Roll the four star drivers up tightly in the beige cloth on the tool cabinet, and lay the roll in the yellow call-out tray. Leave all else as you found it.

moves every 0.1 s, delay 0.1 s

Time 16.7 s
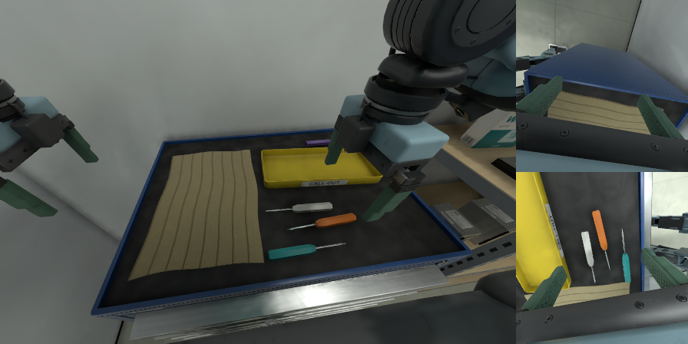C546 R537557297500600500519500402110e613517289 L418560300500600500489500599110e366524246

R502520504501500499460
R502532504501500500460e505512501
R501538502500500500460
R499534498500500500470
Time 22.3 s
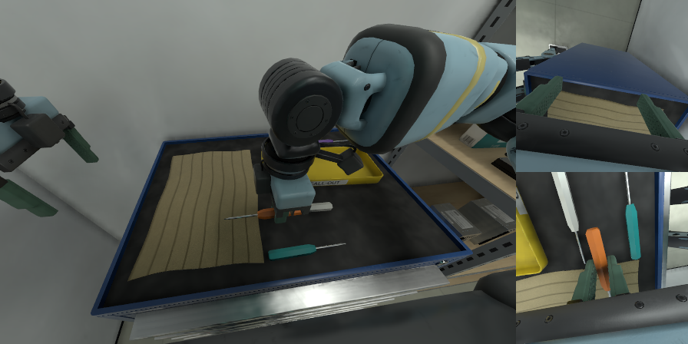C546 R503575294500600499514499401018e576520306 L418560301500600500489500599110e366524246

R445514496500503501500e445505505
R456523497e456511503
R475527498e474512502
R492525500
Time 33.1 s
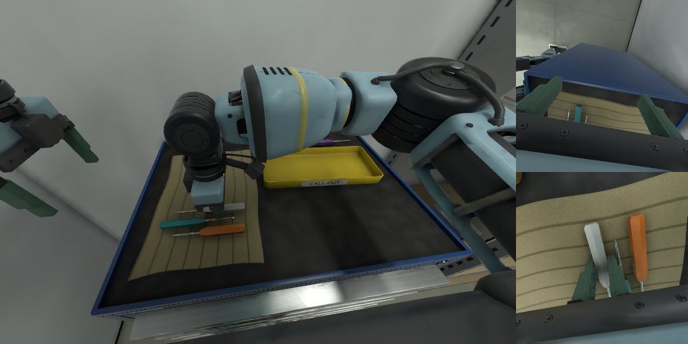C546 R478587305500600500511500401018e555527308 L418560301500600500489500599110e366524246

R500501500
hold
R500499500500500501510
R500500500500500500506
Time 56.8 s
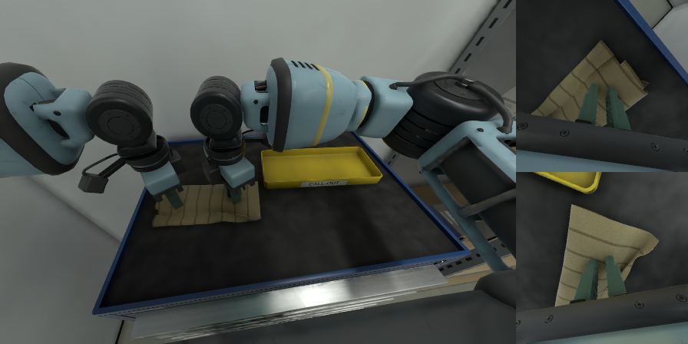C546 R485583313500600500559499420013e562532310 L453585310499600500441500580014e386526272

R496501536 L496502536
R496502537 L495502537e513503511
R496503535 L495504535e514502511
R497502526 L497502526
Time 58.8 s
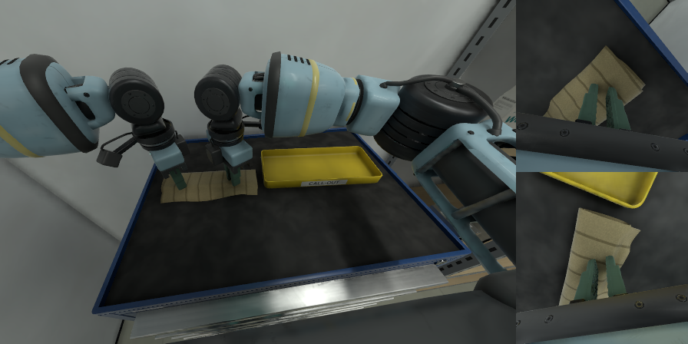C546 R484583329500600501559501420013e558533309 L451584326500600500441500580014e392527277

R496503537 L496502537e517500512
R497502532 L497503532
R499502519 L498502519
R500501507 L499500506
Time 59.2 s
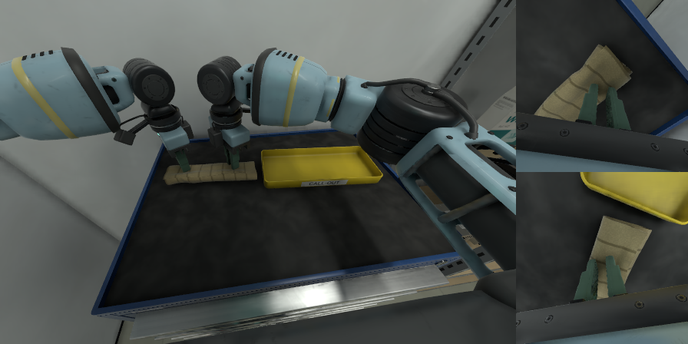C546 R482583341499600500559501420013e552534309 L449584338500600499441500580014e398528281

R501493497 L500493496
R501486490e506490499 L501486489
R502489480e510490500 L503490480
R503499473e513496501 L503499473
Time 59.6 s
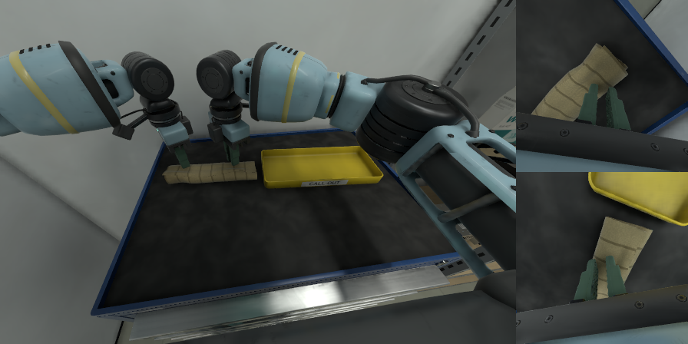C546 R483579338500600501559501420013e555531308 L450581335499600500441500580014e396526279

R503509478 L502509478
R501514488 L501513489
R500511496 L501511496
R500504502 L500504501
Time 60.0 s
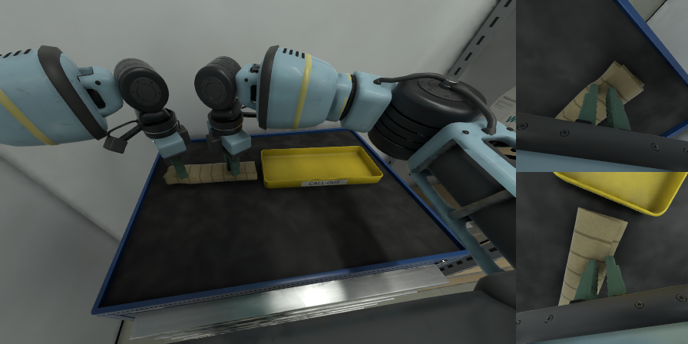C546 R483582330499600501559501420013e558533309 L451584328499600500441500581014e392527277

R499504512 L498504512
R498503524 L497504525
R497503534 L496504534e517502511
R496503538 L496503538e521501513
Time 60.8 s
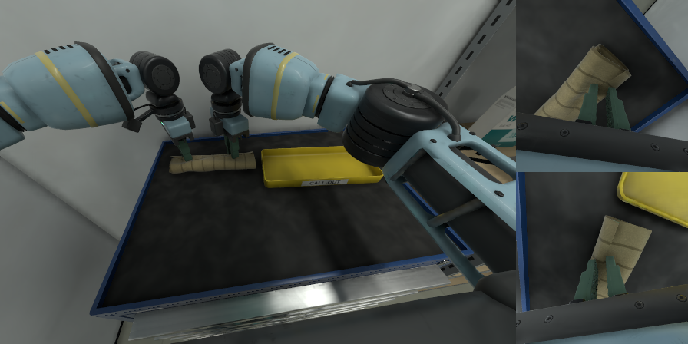C546 R481582351500600500559500420013e545534307 L448584348500600499441500580014e405529284

R501494497 L501493496
R501487490 L501487490
R502490480 L502490480
R503499473 L503499474
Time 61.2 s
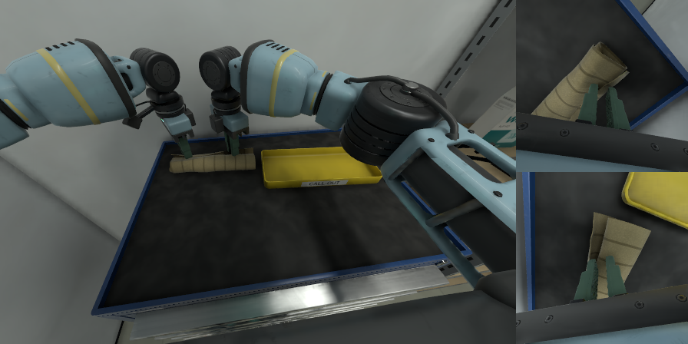C546 R481579348500600501559501420013e548532308 L449581345499600500441500580014e402527283

R503509478 L502509479
R501514488 L501513489
R500511496 L500510496
R500504502 L500504501
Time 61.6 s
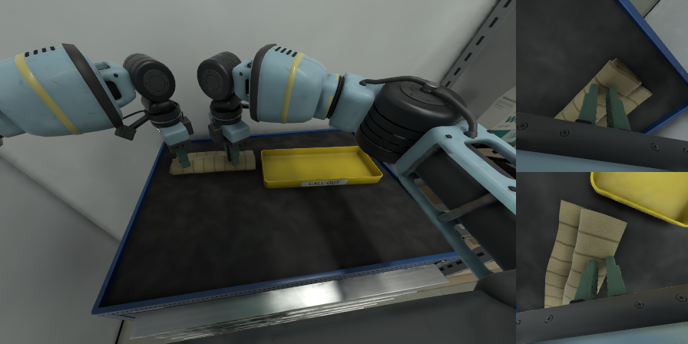C546 R482583340499600501559501420013e553534309 L449584338499600500441500581014e397528281

R499502512 L499503511
R497502524 L498502524
R496502534 L496503534e523501512
R495502537 L495503537
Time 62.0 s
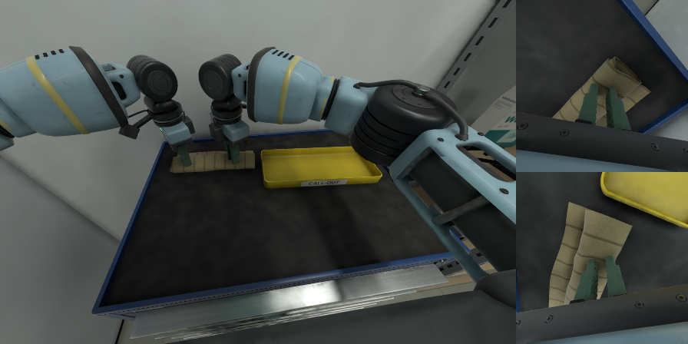C546 R481583347500600501559501420014e546535308 L449584344500600500441500580014e403529284

R496502532 L495503531
R497502525 L497503524
R498503521 L497503521
R499504515 L498504515
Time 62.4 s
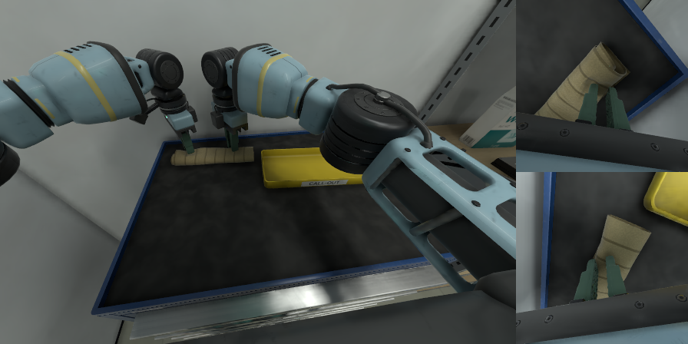C546 R480582359499600500559501420014e531536303 L447584356500600499441500580014e413531289

L499504507
hold
hold
hold
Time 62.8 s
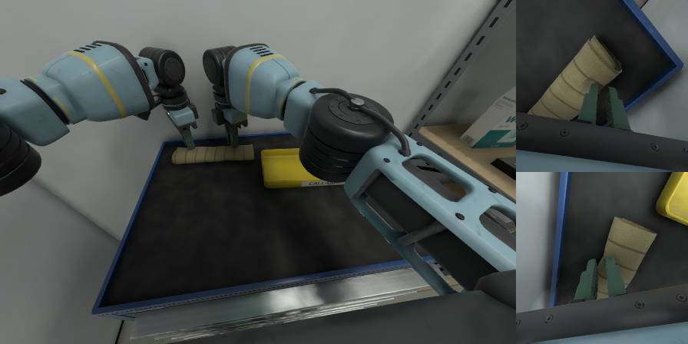C546 R480582362499600500559501420013e528536302 L447584359500600500441500580014e415531289

R500495500500506502500 L500495500501506497500
R501488497499512505540 L501488497501512494540
R502488495499514508540e534492513 L501489495502514492540
R502493494498514508540e534495509 L501494493502514492540
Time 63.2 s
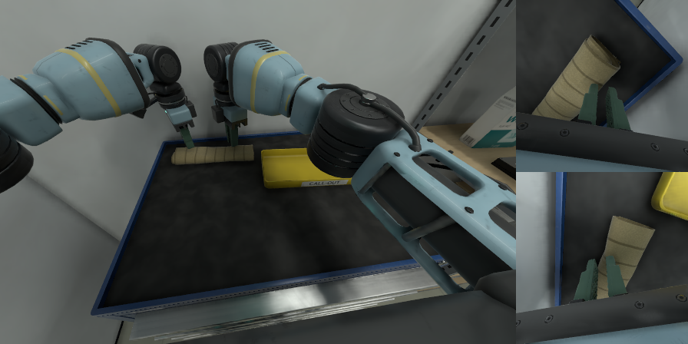C546 R480579360495600500550503413027e538534305 L448581357506600500450502587025e410530287

R501497493497514509540 L501497493503514492540
R500499493496513509532 L500499492503514492535
R500496494496513508500 L501496493504514491500
R501498493496513508500 L501499493503513491500e483504491
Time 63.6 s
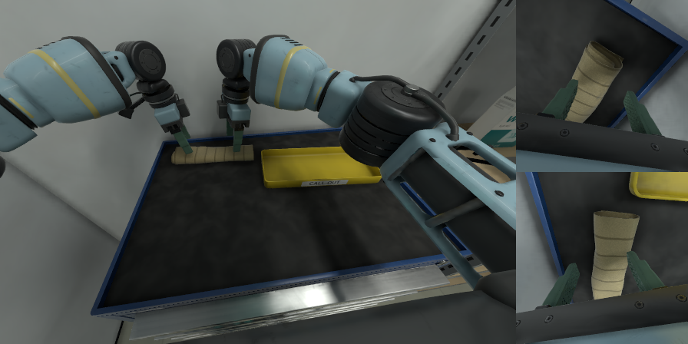C546 R481577358481598498530504405081e549534308 L448579354518598503470503595081e402532284

R501498494496513508500 L500498493504513492500
R501500495495513508500 L501499493504513493500
R500510496496508505500 L501509496502508495500
R500518499 L500519499
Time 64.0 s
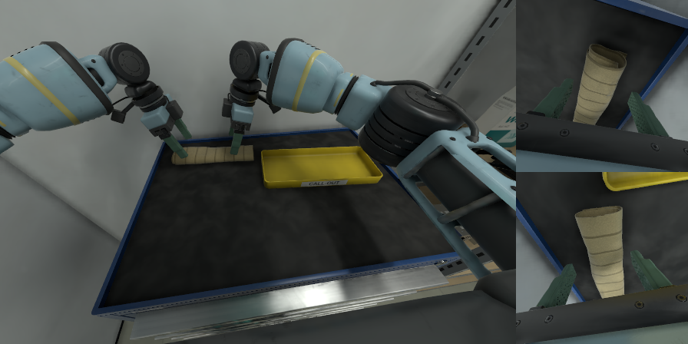C546 R481579355470595497511500401081e558537310 L448580351531595503489500599081e396535281

R500522500 L500522500
R500521500500500500477 L500521500500500500477
R500514500 L500513500
R500506500 L500506500
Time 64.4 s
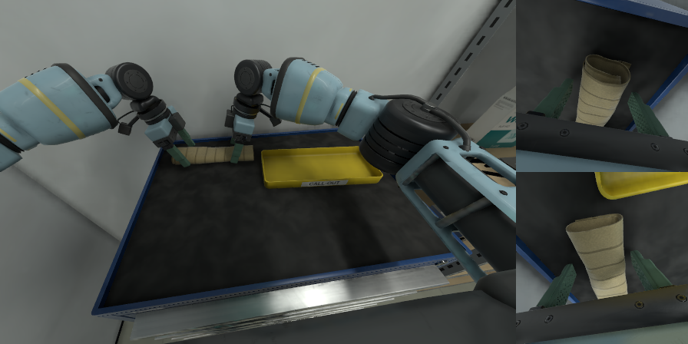C546 R481587355469595497511500401064e559542310 L448589351531595503490500599067e395540281

hold
L500501500
hold
hold
hold
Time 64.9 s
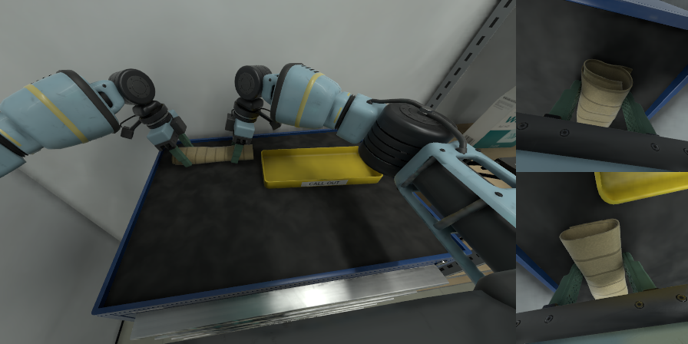C546 R481587355469595497511500401058e559542310 L448589351531595503489500599058e395540281

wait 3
R500500499500500500490 L500500499500500500486
R500500498500500500490 L500500498500500500473
R500500498500500500490
R500500498500500500490 L500499498500500500490
R501500498500500500490 L501500497500500500490
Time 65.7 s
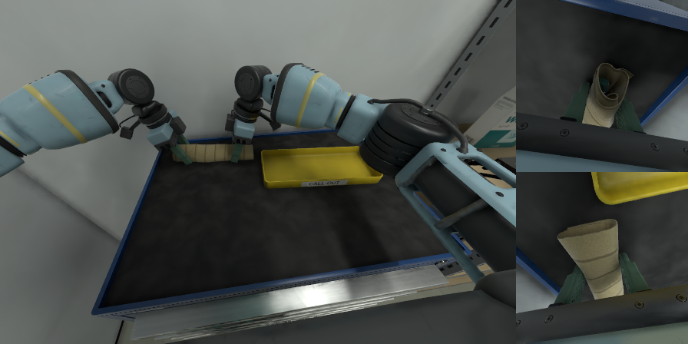C546 R481587354469595497511500401041e559542310 L448589351531595503490500599032e395540281

R501500498500500500490 L500500498500500500490
R501499498500500500490 L500499498500500500490
R500497498500500500490 L500497498500500500490
R500487498 L500488498500500500490
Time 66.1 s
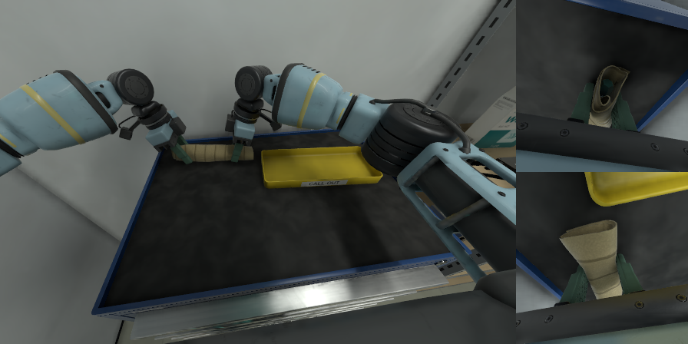C546 R481586353469595497511500401039e560542310 L448588350531595503490500599023e394540280

R501476498e500485499 L501476498500500500490e500485500
R505462498500500500490e503478499 L506462498e505478499
R513456497500500500490e509477498 L513456497e509476501
R528464498500501500490e524483498 L528464497e517481506
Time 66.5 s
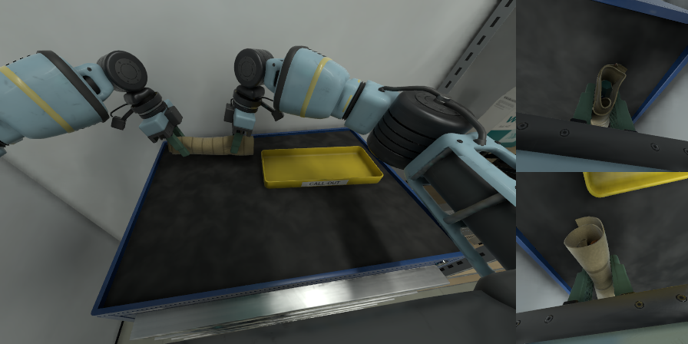C546 R483574352470595497511500401024e562534309 L450576349531595503489500599022e396531280

R542478498499501500490e538492497 L542477498500501500504
R551490498499501500490e545498496 L551490499
R554496498e548501493 L554495499501502500500
R554500498500502500500e547504491 L554499499
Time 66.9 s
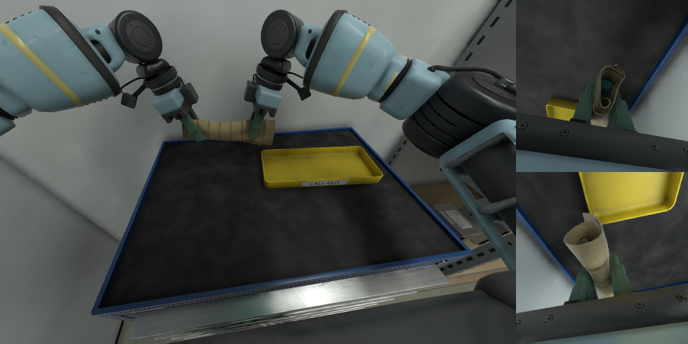C546 R501565351470595497510500400023e580532307 L468568348531595503490500600022e408527286

R553500498499502500500e546504487 L553500499501501500500
R554500498499502500500 L553500499
R554499498 L554498499501502500500
R553501498499502500500 L554500499
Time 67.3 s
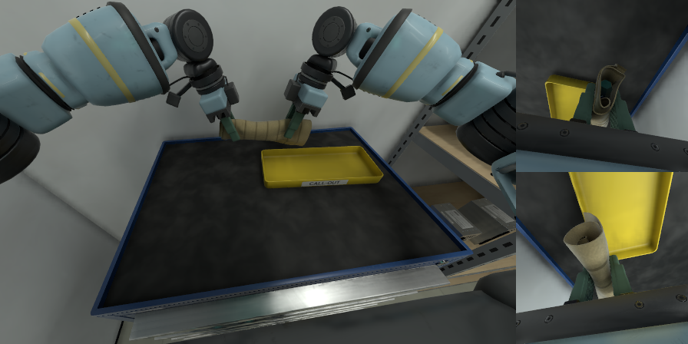C546 R524565350469595497508499400023e599534301 L492567348530595504492498600022e425526290

R553501498 L553500499
R553502499e533502480 L553501500500501500500e550499501
R551504499500502500500 L550504500500502500500e551500497
R538511500 L537511501
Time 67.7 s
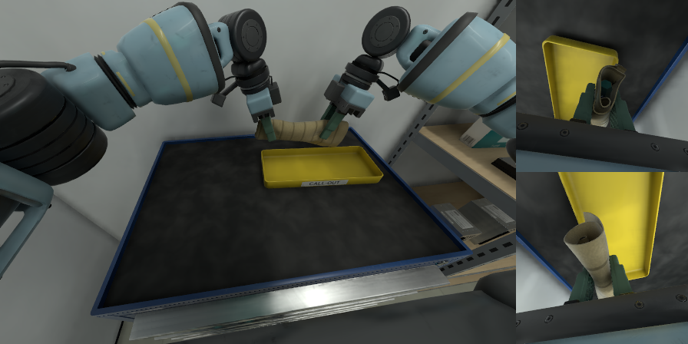C546 R547565349469595497506498400023e614535293 L515567348530595503494498600022e447526291

R522517501 L522517501
R509513501 L508513502501500499500
R502504501500501499500
R499500500
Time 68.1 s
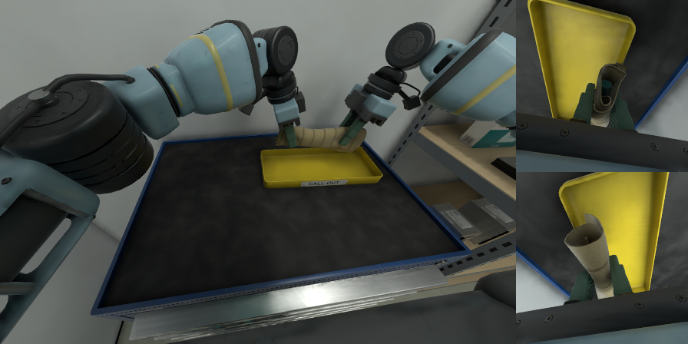C546 R556570349469595497505498400023e617538290 L523572348531595504495497600022e453529291

hold
hold
hold
hold
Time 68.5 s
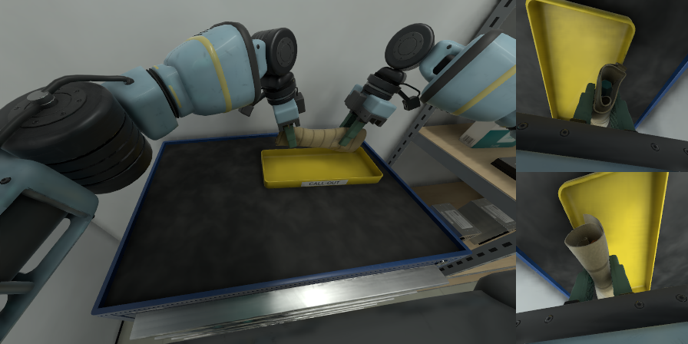C546 R556570349469595497505498400023e617538291 L523572348531595504495497600022e452529291

R500508496 L500507495499501500500
R501516491499501500500 L500515490
R501520488498501500500 L500519487498500500500
R501519487498501500500 L500519486497500500500
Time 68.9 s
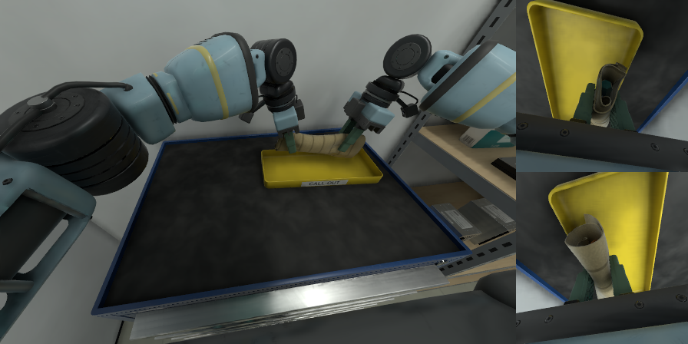C546 R556576346469595495505497400023e619540289 L523578345531595503495499600022e449532292

R501518485497501500500 L500519485496501500500
R501517484497501500500 L501517483496501500500e490507501
R501514484497500499500 L501513483497500499500e488503501
R501510485497500499500 L501509484498500499500
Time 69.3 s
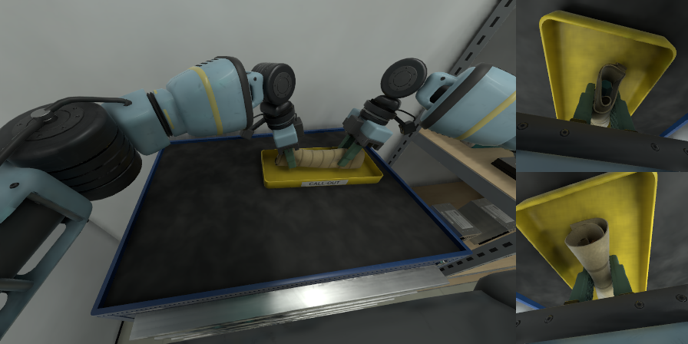C546 R556583339470595491505493400023e623543286 L524585338531595498495504600022e444535293

R501505491 L500505490
R501505496 L500502497499501500500
hold
hold
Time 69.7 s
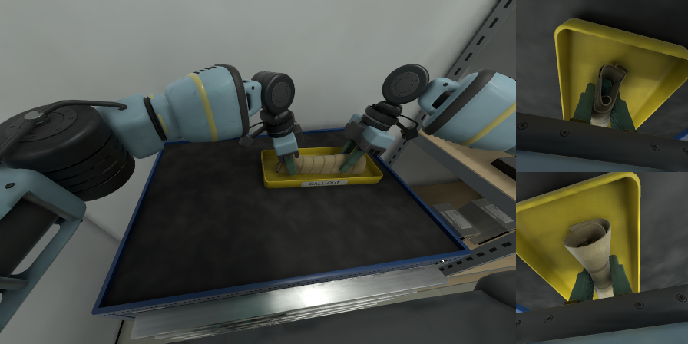C546 R557583337470595491505492400022e624544285 L523586335531595497496505600022e443535293

hold
R500505500499500500510 L501500500500500500510
R500505502499500500522 L501500502500500500522
R499503506 L500500506
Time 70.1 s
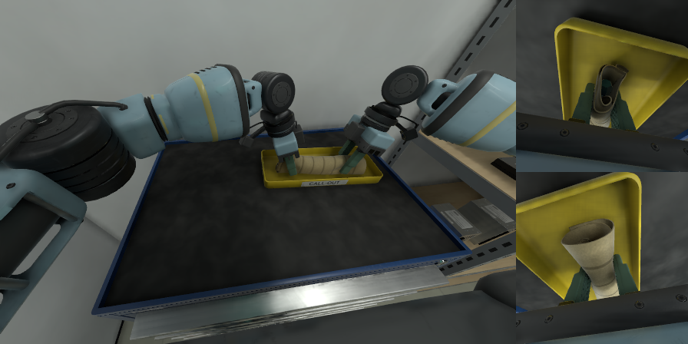C546 R557585337470595490505491401044e623544285 L524586336531595497495505600037e443535293

R499499509500500500516 L498499509500500500523
R499497510 L498498510
R499494510500500500508 L499495511500500500508
R499489509 L499490509
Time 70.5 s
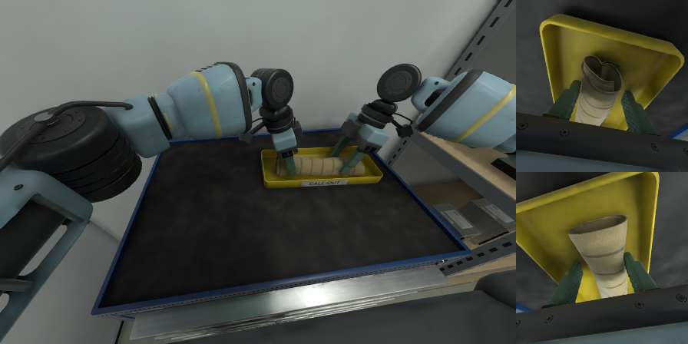C546 R556584341470595489505490401066e621544288 L523585340531595496495505600066e446536293

R499483508501500500500 L499483507
R499476506504500500500e499487500 L499476506503500501500
R500471503506500500500 L500471503506500501500
R502467493506500500500 L500467492506500501500
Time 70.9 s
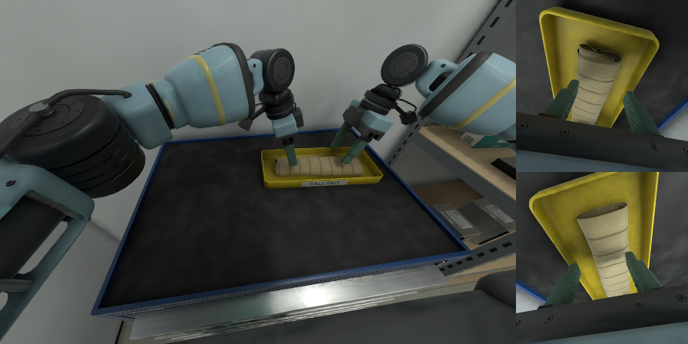C546 R556574344470595494505496400066e620539288 L523576342531595501496501600066e448531292

R504467482504501501500 L499467481504500500500
R508470472 L498470471
R511475466499500500500 L497475465e478478495
R512478465 L496479463499500500500e479479494
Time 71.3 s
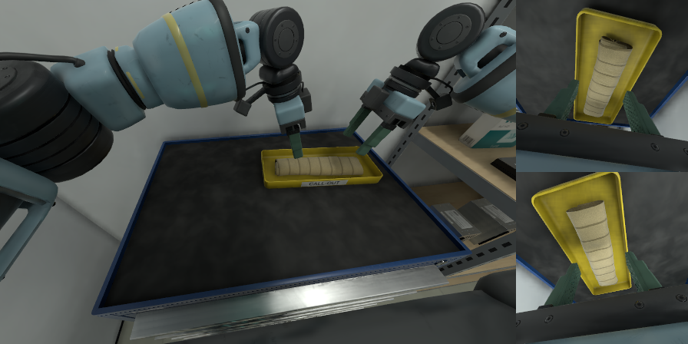C546 R559561333469595498504499400066e626536282 L522563331531595504496497600066e439522291

R511480467 L496481464498500500500e482483494
R509484473 L497485471
R506489480 L498488479
R503495490498500500500 L499494489
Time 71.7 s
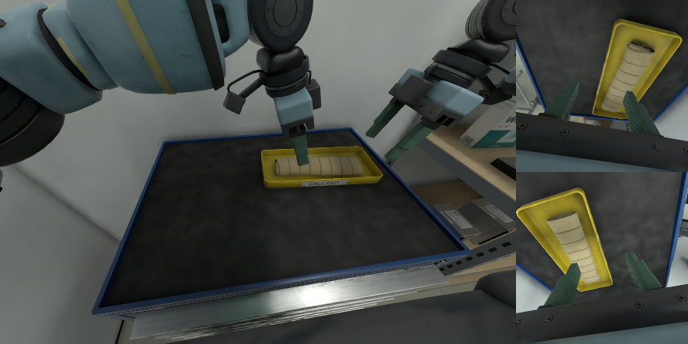C546 R563554321469595498504499400066e631535275 L521556318531595503495498600066e433516289

hold
R500500500
R500500500
hold
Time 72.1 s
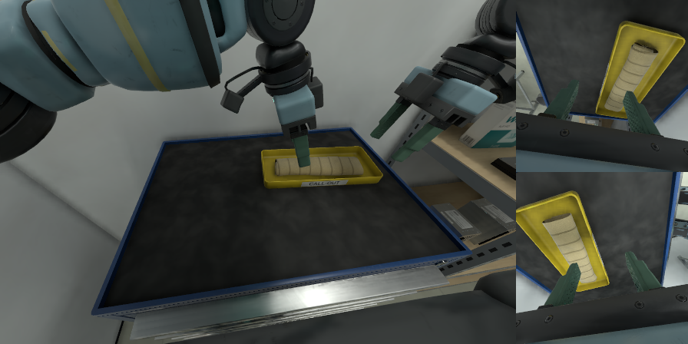C546 R563554320469595496504497400066e632534275 L521555317531595503495499600066e433516288

hold
hold
hold
hold
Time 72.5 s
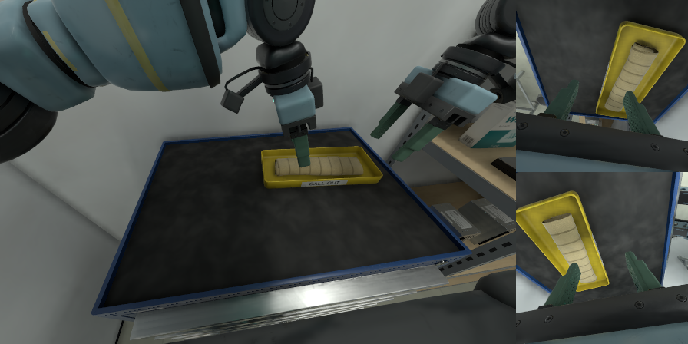C546 R563553320469595496504497400066e631534275 L521555318531595503496499600066e433516288

hold
hold
hold
hold
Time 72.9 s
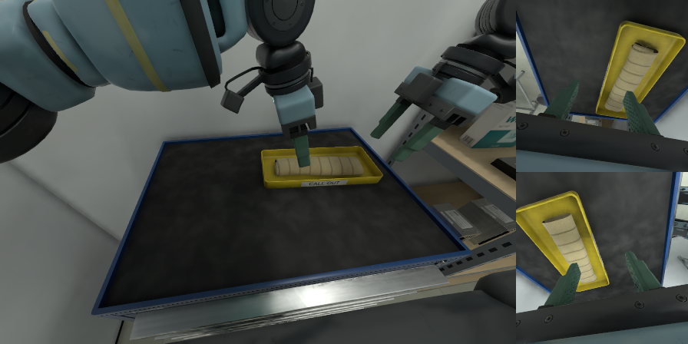C546 R563553320469595496504497400066e631534275 L521555318531595503496499600066e433516288

done
